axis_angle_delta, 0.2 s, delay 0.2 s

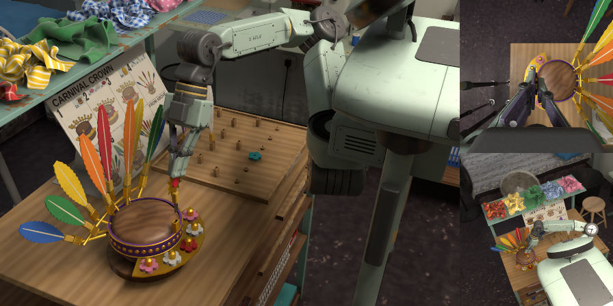R 516 156 257, 0 46 -89, 100 -1 0, 2. Base. Camera 54 896 874, 35 -76 -56, -91 -42 1

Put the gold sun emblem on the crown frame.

position: 0.0 0.8 -1.4; rotation: 0.54 0.02 -0.84 0.7; gripper: 0.0
base: 0.0 0.0 0.0
